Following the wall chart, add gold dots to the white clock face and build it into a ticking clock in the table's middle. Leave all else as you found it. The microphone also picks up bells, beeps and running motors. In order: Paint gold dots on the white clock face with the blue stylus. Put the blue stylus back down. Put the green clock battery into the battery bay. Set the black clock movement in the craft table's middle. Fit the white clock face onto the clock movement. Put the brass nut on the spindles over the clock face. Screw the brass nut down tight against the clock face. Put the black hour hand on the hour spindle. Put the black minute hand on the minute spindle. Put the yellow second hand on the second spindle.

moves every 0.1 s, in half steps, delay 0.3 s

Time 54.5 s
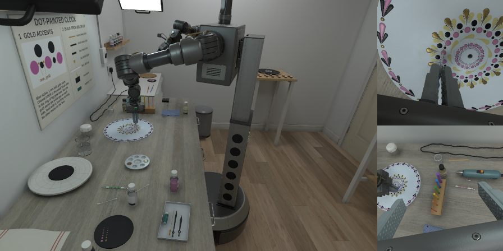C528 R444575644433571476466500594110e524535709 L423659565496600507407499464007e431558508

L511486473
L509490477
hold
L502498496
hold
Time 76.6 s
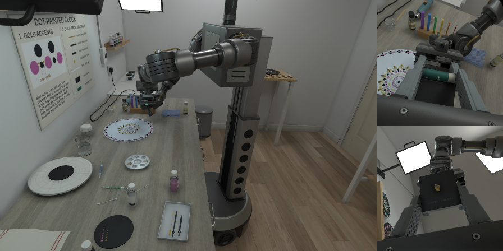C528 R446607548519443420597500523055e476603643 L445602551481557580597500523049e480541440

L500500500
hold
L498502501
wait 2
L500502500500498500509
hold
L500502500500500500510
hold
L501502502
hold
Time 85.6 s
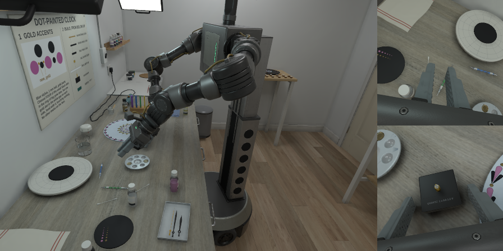C528 R440665510455571445422500563080e450577599 L442617417433571478468500595018e534536397

R488454520497512487500 L492518594532466492500e409496534
R476446540497526474505 L492524613538460489519e390494549
R463446562495538463500 L490524623541454487500
R454450577496544457504 L492528626540452485510
R448460587497548456500 L494528622537450485500
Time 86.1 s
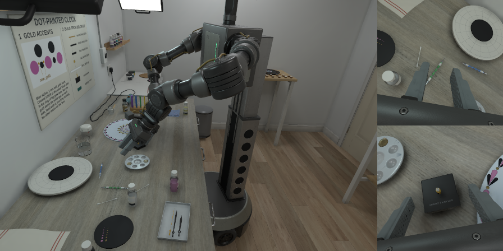C528 R439660512456572446424503565083e448574601 L442619427438576479456489589035e524536401

R446468591497550456503 L494530622537448485510
R444478595498552457500e490466557 L493530620534446485500
R442480597501554460503 L493532620531446485511
R442484597504554463500 L493532620530446483500e427520597
R444488598504556463504 L495534620527446483510e435524600
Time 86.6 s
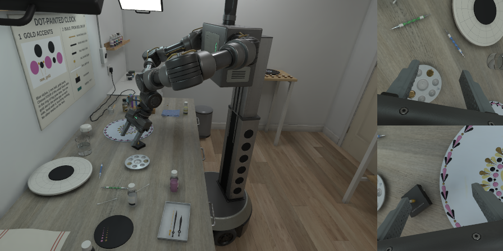C528 R428649530465584458459527587092e444568619 L439626458455588485423471557065e497539419

R441488598505558465500 L495532620526444481500e438514608
R444492598507558468503 L495536620523444481511e448520607
R444496595510558471500 L492538616520444481500e457526611
R444500598511558473504 L496546615516442479510e465530615
R442504597512558474500 L495556608513442479500e474538617
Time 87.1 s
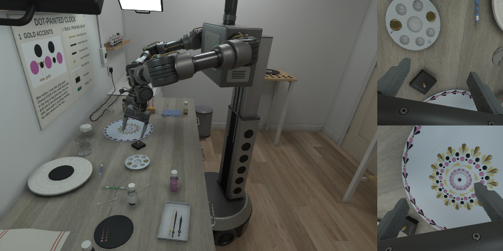C528 R414645555478594473513530594099e442560631 L438635488475596491403476508086e479545444

R444510595514560476503 L495564598512444480503e488550611
R447524590516560479500 L498562569510458484500
R454538579516558482500 L498548538506474492500
R470542555513542487500 L500528513503490497500
R483536530508524494500 L500510503
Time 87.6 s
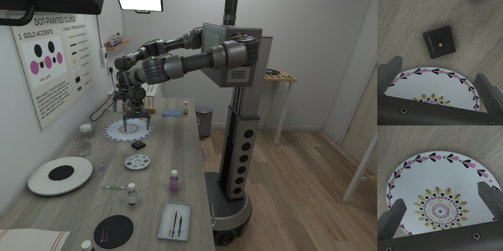C528 R399646580492599490564513576109e441556630 L436647516496600497409495458110e471553473

R493522511504508499500
hold
R498502501501500502500
R500500500
hold
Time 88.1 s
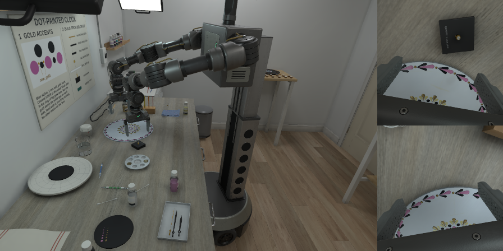C528 R392654592501600499585500552109e441560618 L436654521500600500415500448110e471559480

hold
hold
hold
R502518499 L500518500
R502536496 L498536501
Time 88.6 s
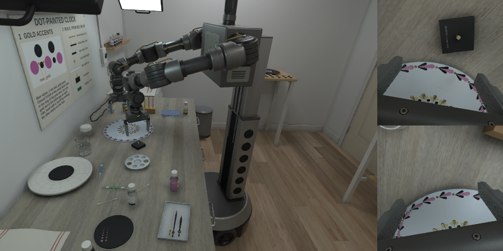C528 R392654592500600500585500552109e441560618 L436654521500600500415500448110e471559480

R502552493 L498552501
R501552492 L494552502
R505548493 L497548505
R505534491 L495536509
R508520488 L495520512
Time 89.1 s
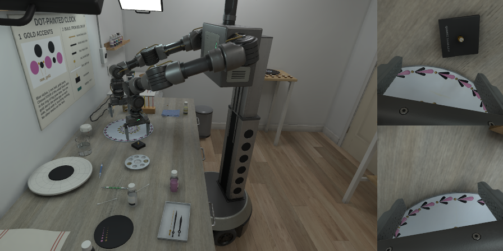C528 R392661591500600500585500552109e442563613 L436661522500600500415500448110e472562482

R507508484 L491506515
R508502488 L490500513
R508500491 L493500511
R507500489 L495500512
hold
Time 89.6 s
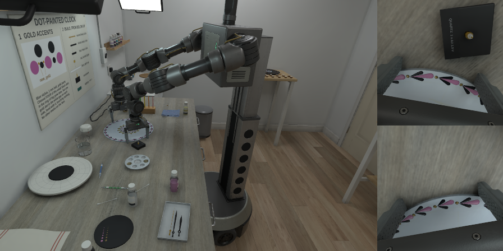C528 R394668589500600500585500553109e445568605 L434668524500600500415500448110e474567490

hold
R505494488 L495492512
R507486486 L495484512
R507472484 L496470508
R511460478 L498460504
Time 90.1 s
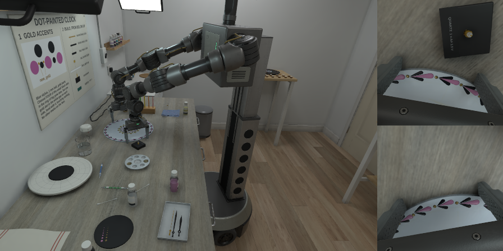C528 R394668589499600501585500552109e444568607 L434668524501600499415500448110e474567492

R513450471 L503450497
R518450465 L507448489
R528460446 L517458470e494470430
R537474428 L524472454
R544486415 L533484439
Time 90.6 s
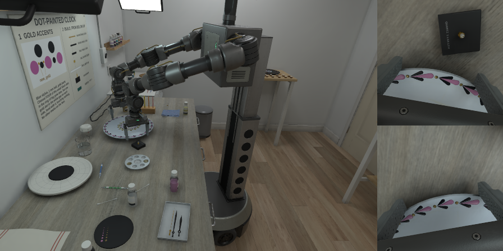C528 R395661588499600502585500552110e442564613 L435661523501600498415500448110e472563487

R546494411 L535490435
R546496408 L535494432
R546496411 L535496435
R546498411 L536496437
R546498411 L536494437
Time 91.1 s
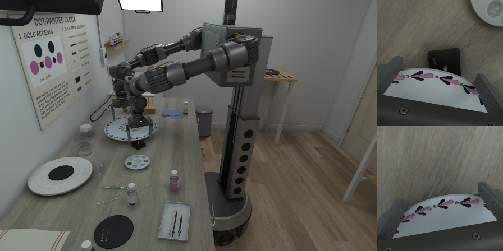C528 R402656574499600502585500552110e442563611 L442656509501600498415499448110e474559467

R544496409 L535494435
R546496411 L535496435e534490428
R544498412 L533496436e535490432
R542502419 L531498443e534488438
R530506442 L519504466e527498460
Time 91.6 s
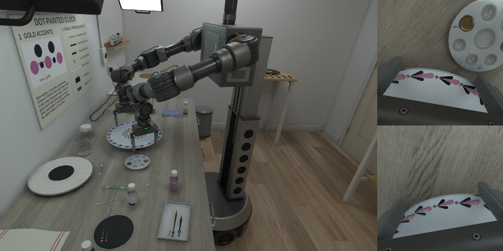C528 R413656553500600502585499552110e444565599 L453656488501600498415499448110e481559446

R517510468 L506508492
L496504508
hold
hold
hold
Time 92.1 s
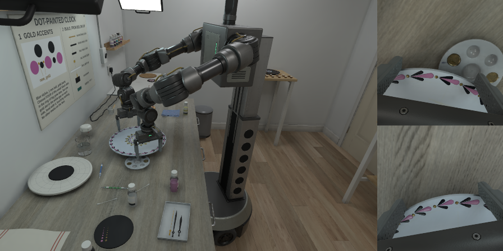C528 R419657541500600502585499552110e447566588 L459658476501600498415500448110e488558434

hold
hold
hold
R505502488 L493500511
R504508486 L493506511
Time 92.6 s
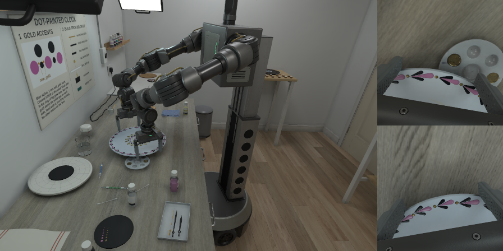C528 R419658541500600502585499552110e447567588 L459658477501600498415500448110e488558435

R506510485 L494508508
R506510485 L494508508
R504506486 L492504509
hold
R505498488 L493496511
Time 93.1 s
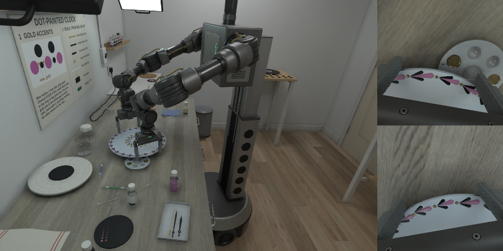C528 R419659541500600502585499552110e448567587 L458659476501600498415500448110e488559435

R509498485 L498496510
R510500487 L499498511
R510500490 L499498514
L496496517
R504498492 L493496516
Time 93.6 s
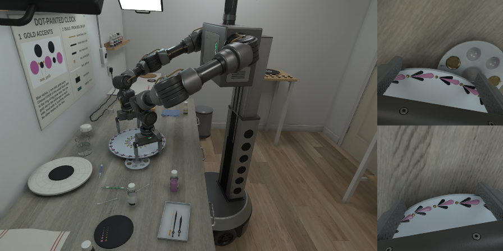C528 R418660541500600502585499552110e448568586 L458660476501600498415500448110e488560435

L490496513
R504498486 L490496510
R507498484 L494496508
L496496508
R510500487 L499498511
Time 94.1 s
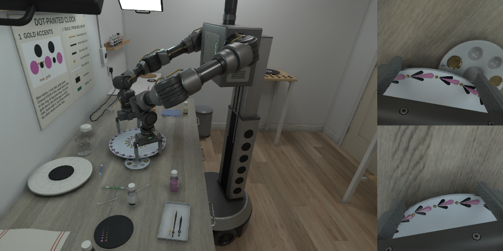C528 R418661541499600502585500552110e448568587 L458661476501600498415500448110e488560435

hold
R508500491 L496498514
R505502491 L493498514
L493500514
R505504488
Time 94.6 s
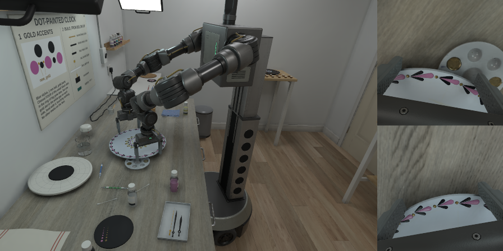C528 R419661541499600502585500552110e449568586 L459661476501600498415500448110e489560435

hold
hold
hold
R505498488 L493496511
R507494489 L493492511
R507494486 L495490509
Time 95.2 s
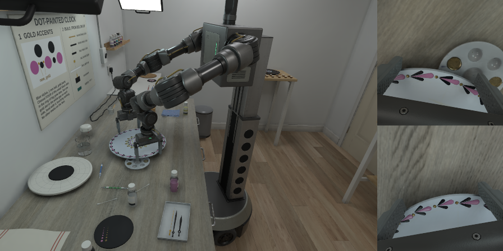C528 R419661541499600502585500553110e449568586 L459661476501600498415500448110e489560435

R510494487 L498492510
R510496490 L497494513
R509498492 L496496517
R504500492 L491498518
R500500490 L489498515
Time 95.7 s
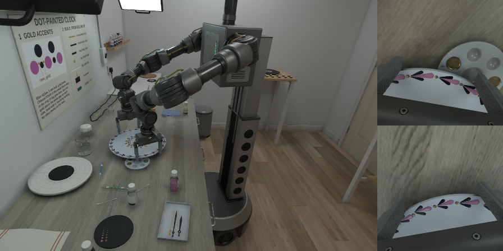C528 R419660541499600502585500552110e448568587 L459660476501600498415500448110e489560435

R501498486 L489496509
R506498482 L492496506
R510498484 L498496507
R511498485 L500496510
R511500491 L499496514
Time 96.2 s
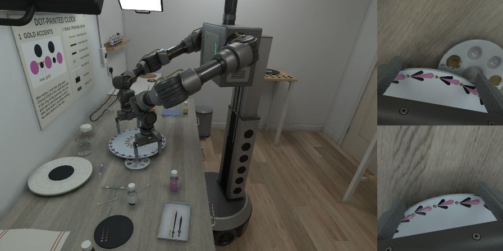C528 R418661541499600502585500552110e448568587 L458661476501600498415500448110e488560435

L496496517
R505500493 L493496516
R502500490 L490498513
R503500487
R506500485 L492498509
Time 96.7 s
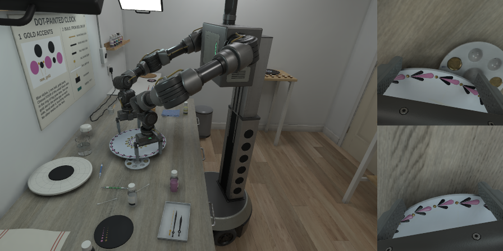C528 R419661541499600502585500552110e448568587 L459661476501600498415500448110e489561435

R507502486 L495500509
hold
R507504486 L496502511
hold
hold
hold
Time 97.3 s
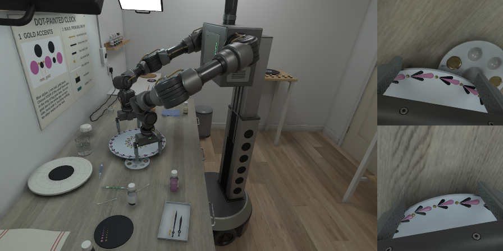C528 R418661541499600502585500552110e449568586 L458661476501600498415500448110e489561435

hold
R508498488 L493496511
R508494488 L495492512
R508492491
R506494492 L494492515
R505496491 L493494514
